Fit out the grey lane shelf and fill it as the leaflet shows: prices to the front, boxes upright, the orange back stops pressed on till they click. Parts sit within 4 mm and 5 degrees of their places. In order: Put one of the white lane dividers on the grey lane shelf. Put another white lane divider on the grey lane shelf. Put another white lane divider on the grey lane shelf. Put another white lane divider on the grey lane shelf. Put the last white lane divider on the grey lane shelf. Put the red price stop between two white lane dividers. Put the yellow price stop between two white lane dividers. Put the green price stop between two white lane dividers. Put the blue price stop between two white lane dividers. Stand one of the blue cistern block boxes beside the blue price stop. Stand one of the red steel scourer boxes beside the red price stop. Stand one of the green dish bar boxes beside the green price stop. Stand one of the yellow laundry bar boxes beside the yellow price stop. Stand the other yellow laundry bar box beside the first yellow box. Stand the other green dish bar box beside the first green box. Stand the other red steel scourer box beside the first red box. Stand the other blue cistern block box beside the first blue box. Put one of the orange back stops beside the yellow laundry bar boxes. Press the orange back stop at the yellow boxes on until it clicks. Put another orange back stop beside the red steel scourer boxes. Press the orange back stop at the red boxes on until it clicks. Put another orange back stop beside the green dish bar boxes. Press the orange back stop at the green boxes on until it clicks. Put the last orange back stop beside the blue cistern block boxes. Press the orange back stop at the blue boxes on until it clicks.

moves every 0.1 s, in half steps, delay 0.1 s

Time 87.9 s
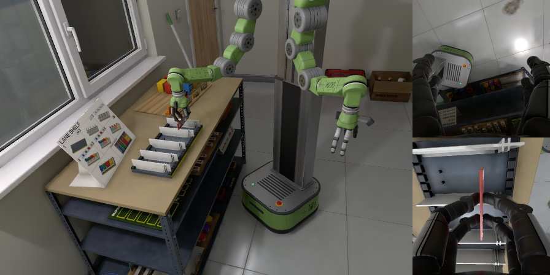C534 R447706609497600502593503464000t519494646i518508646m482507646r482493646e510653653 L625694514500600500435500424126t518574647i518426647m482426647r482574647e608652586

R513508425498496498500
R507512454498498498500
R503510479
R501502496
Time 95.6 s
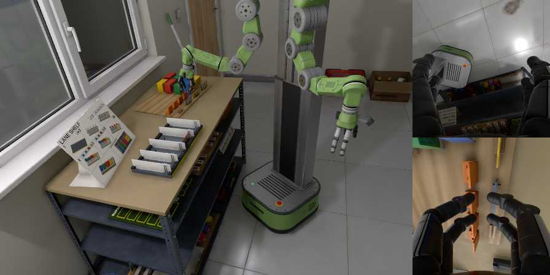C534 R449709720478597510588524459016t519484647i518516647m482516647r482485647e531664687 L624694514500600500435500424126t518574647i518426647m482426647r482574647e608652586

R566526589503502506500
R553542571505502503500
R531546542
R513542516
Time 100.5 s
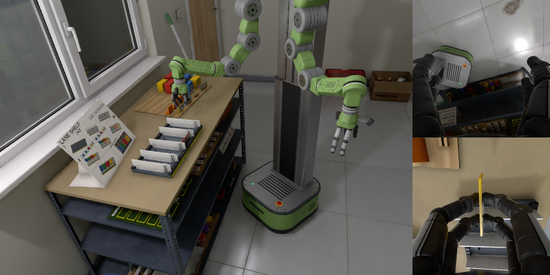C534 R445704648493600504592508462000t519494646i518508646m482507646r482493646e520659672 L624694514500600500435500424126t518574647i518426647m482426647r482574647e608652586

R549492379495496493500
R550502391495498493500
R547512406495498493500
R533524438495498495500
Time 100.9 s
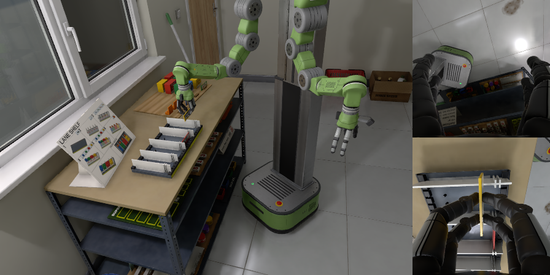C534 R455704624498600502593503464000t519494646i518508646m482507646r482493646e519658664 L625694514500600500435500424126t518574647i518426647m482426647r482574647e608652586

R518530469495498497500
R507522491
hold
hold
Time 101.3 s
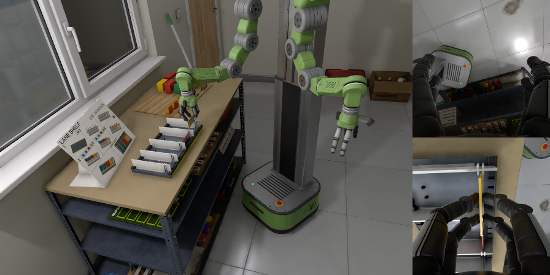C534 R458709617500600501594500465000t519494646i518508646m482507646r482493646e520659661 L625694514500600500435500424126t518574647i518426647m482426647r482574647e608652586

hold
R500500502
hold
R500500502500500502500
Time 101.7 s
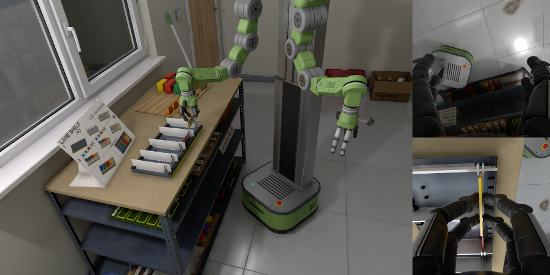C534 R458709617500600500594500465000t519494646i518508646m482507646r482493646e520659661 L625694514500600500435500424126t518574647i518426647m482426647r482574647e608652586

R500498502501500504500
R502500502503500506500
R502500502503498508500
R502502502503498508500
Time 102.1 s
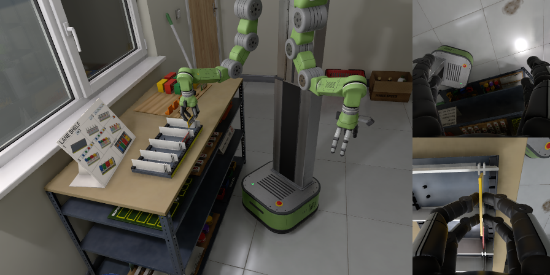C534 R458709617497600502594503465000t519494646i518508646m482507646r482493646e521659661 L625694514500600500435500424126t518574647i518426647m482426647r482574647e608652586

R502504502
R502508502502500502500
R501510504500500502500
R501512504
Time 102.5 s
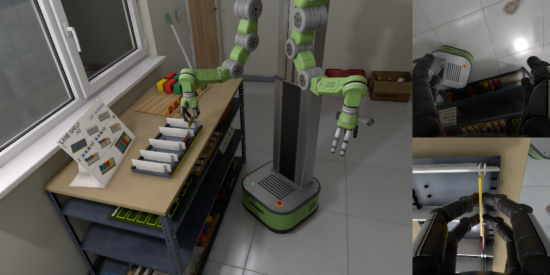C534 R458710617494600503594507466000t519494646i518508646m482507646r482493646e522660661 L625694514500600500435500424126t518574647i518426647m482426647r482574647e608652586

R501512504
R500510502
R500510502
R502510502
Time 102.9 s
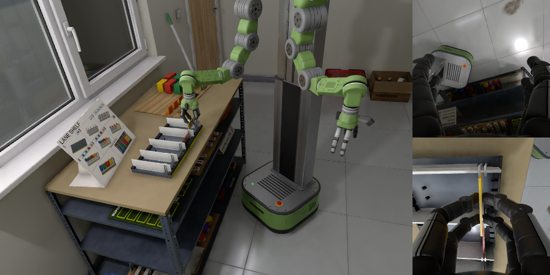C534 R458713617493600503594507466000t519494646i518508646m482507646r482494646e523661662 L625694514500600500435500424126t518574647i518426647m482426647r482574647e608652586

R500510502
R500510502
R500510502
R500510502
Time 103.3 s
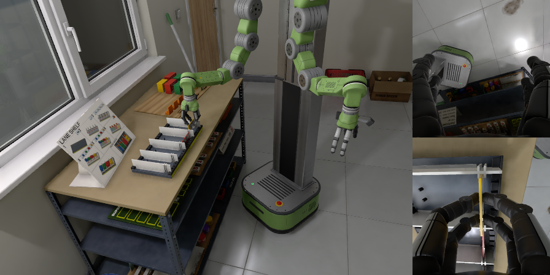C534 R458715617493600503594507466000t519494646i518508646m482507646r482494646e523661662 L625694514500600500435500424126t518574647i518426647m482426647r482574647e608652586

R500510502
R502510502
R502510502
R500510502
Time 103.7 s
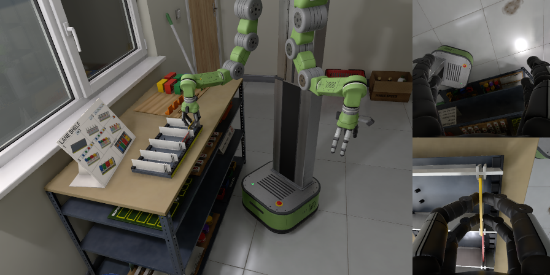C534 R458718617493600503594507466000t519494646i518508646m482507646r482494646e523662662 L625694514500600500435500424126t518574647i518426647m482426647r482574647e608652586

R500510502
R500510502
R503510504
R503510504
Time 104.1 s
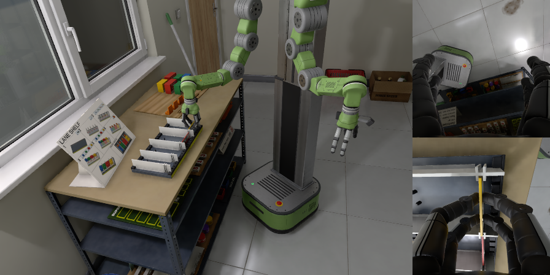C534 R458720617493600503594507466000t519494646i518508646m482507646r482494646e523662662 L625694514500600500435500424126t518574647i518426647m482426647r482574647e608652586

R500510502
R500510502
R500510502
R500512502
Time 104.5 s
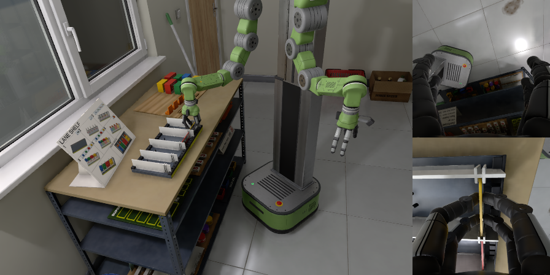C534 R458722617493600503594507466000t519494646i518508646m482507646r482494646e523662662 L625694514500600500435500424126t518574647i518426647m482426647r482574647e608652586

R500510502
R502508502
Rt500513493i500478488m500478487r500520489
hold
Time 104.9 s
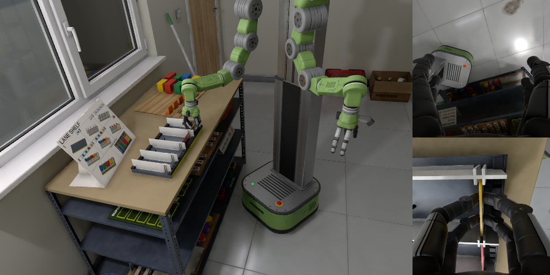C534 R458724617493600503594507466000t519494646i518508646m482507646r482494646e523662662 L625694514500600500435500424126t518574647i518426647m482426647r482574647e608652586

R500500502
hold
hold
hold
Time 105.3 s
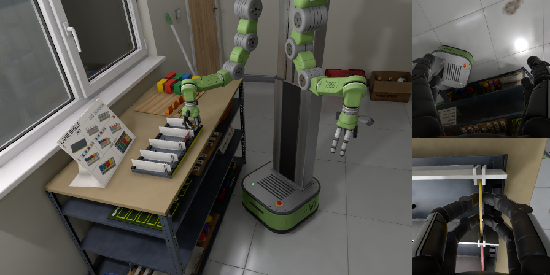C534 R458724617493600503594507466000t519494645i518507646m482507646r482494646e523662662 L624694514500600500435500424126t518574647i518426647m482426647r482574647e608652586

hold
hold
Rt500508496i500486493m500486493r500512494
R500498502t500501499i500498499m500497499r500502499
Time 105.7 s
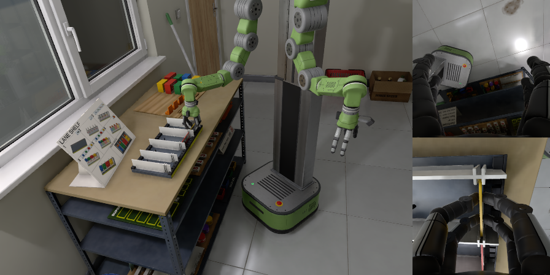C534 R458724617493600503594507466000t519494646i518507646m482507646r482494646e523663662 L625694514500600500435500424126t518574647i518426647m482426647r482574647e608652586

Rt500499500i500501500m500501500r500499500
Rt500499500i500501500m500501500r500499500
Rt500498500i500502500m500502500r500499500
Rt500498500i500502500m500502500r500498500
Rt500496500i500504500m500504500r500496500
Rt500498500i500503500r500497500
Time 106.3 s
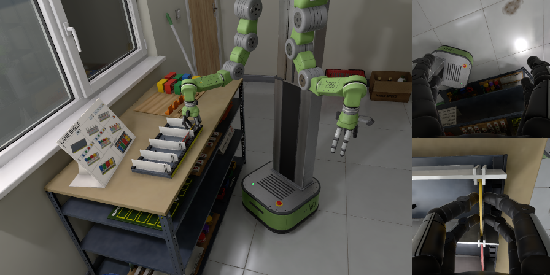C534 R458723617493600503594507466005t519490646i518511647m482511646r482491646e523662662 L625694514500600500435500424126t518574647i518426647m482426647r482574647e608652586

Rt500497500r500497500
R503496504i500502500r500498500
R501480504m500501500r500498500
R499462506t500498501i500502500m500502500r500497501
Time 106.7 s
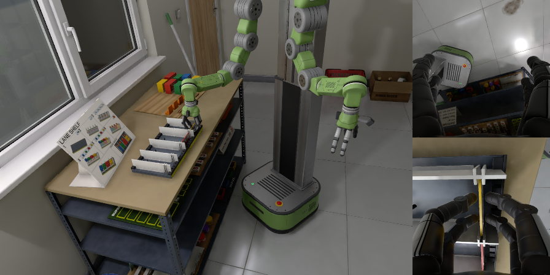C534 R458723617493600503594507466011t519487646i518514647m482514646r482487646e523663662 L625694514500600500435500424126t518574647i518426647m482426647r482574647e608652586

R492444527
R486436557500502500500
R477454590t500499500r500499500
R473480615502502500500
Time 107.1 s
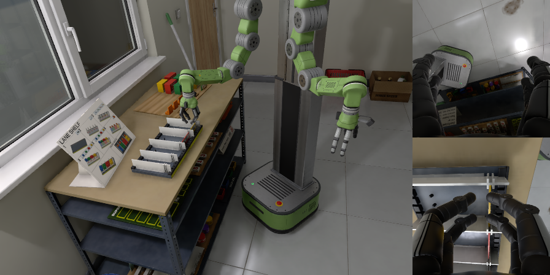C534 R456712624493600502593508465014t519485647i518515647m482515647r482485647e524662664 L625695513500600500435500424126t518574647i518426647m482426647r482574647e608652586

R473498629502504502500
R474500633
R476500633502502502500
R479500633502502502500
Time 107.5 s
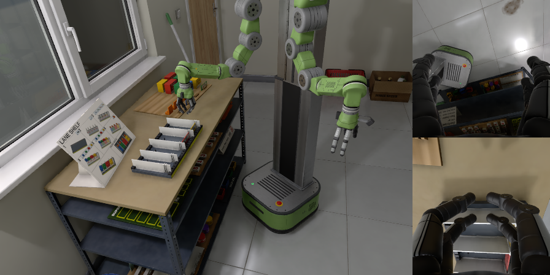C534 R450711650492600503593508464015t519485647i518515647m482515647r482484647e526663673 L625694514500600500435500424126t518574647i518426647m482426647r482574647e608652586

R483500632502504502500
R486498634
R494500634504504501500
R504500635
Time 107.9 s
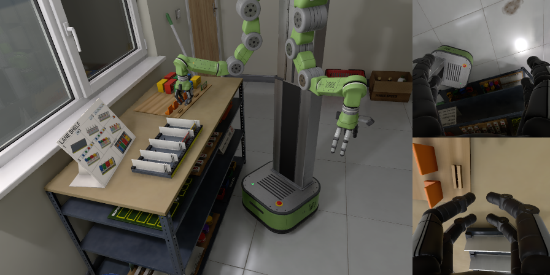C534 R446710677491600503592509462015t519485647i518515647m482515647r482484647e527663679 L625694514500600500435500424126t518574647i518426647m482426647r482574647e608652586

R514500633502504502500
R520500633
R530500631503502504500
R538500630505502503500
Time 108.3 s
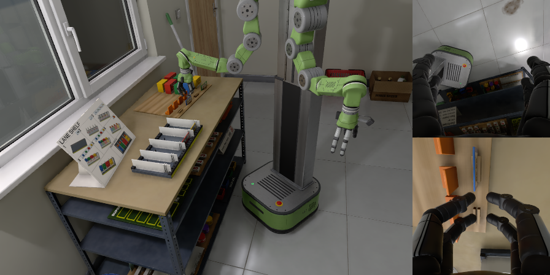C534 R449711705491599504591510460015t519485647i518515647m482515647r482484647e528663685 L624694514500600500435500424126t518574647i518426647m482426647r482574647e608652586

R547500626504504501500
R553500624
R557500621502504502500
R557498621
